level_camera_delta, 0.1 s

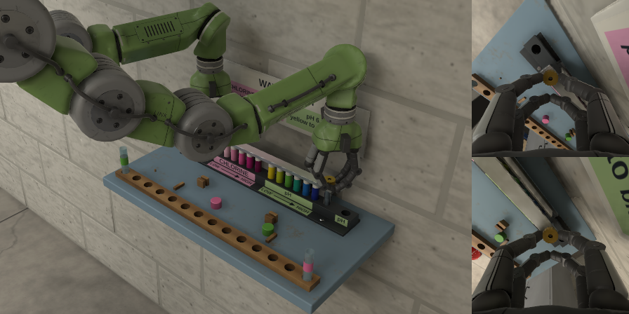R 200 677 958, 0 100 -2, 98 0 18, 19, tips 18 -17 147, 18 18 146, -18 6 142, -18 -6 143. L -54 676 1183, 0 100 -2, 99 0 15, 19, tips 19 17 146, 18 -18 146, -18 -6 142, -18 6 142. Base. Camera 770, 0 54 84, 100 -1 0

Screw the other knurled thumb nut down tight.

R507498505494445497502t500499500i500500500m500502500r500499500 L507499504493448497502t501500500i500499500m500500500r500500500 B500500500
